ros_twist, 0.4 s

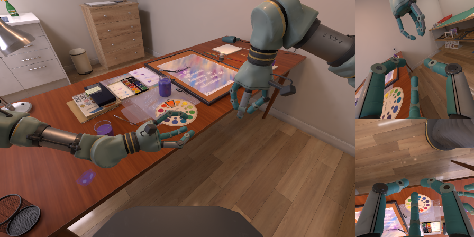R 488 -199 1004, 0 0 -100, 0 100 0, 30, tips 0 -23 146, 20 11 146, -20 11 146. L 461 -25 958, 39 -92 0, -92 -39 0, 44, tips 0 30 147, 26 -15 147, -26 -15 146. Base. Head 0 42. Camera 112 -2 1310, 74 0 -67, 0 -100 0

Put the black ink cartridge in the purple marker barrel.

right_twist: {linear: {x: -0.001, y: 0.001, z: 0.001}, angular: {x: 0.00, y: 0.00, z: 0.00}}
right_gripper: {position: 0.029}
right_thumb: {thumb_x: 0.000, thumb_y: 0.000, thumb_z: 0.000}
right_index: {index_x: 0.000, index_y: 0.000, index_z: 0.000}
right_middle: {middle_x: 0.000, middle_y: 0.000, middle_z: 0.000}
left_twist: {linear: {x: 0.000, y: 0.001, z: 0.001}, angular: {x: 0.00, y: 0.00, z: 0.00}}
left_gripper: {position: 0.044}
left_thumb: {thumb_x: 0.000, thumb_y: 0.000, thumb_z: 0.000}
left_index: {index_x: 0.000, index_y: 0.000, index_z: 0.000}
left_middle: {middle_x: 0.000, middle_y: 0.000, middle_z: 0.000}
cmd_vel: {linear: {x: 0.100, y: -0.064}, angular: {z: 0.206}}
head: {pan: 0.00, tilt: 0.00}
